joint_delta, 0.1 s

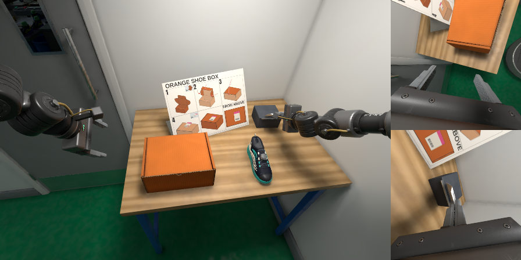R joints 88 54 -130 80 3 -27 -155, 718 -513 152, 86 -12 -50, 49 -7 87, 0. L joints 112 40 -117 115 -49 -9 -113, 575 208 266, 42 -26 -87, -90 3 -44, 88. Torso joints 797. Base. Camera 131 -14 696, 71 -12 -70, -17 -99 0

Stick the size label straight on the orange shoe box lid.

R548579521647460434460501 L499500500500501499499500 B500500500
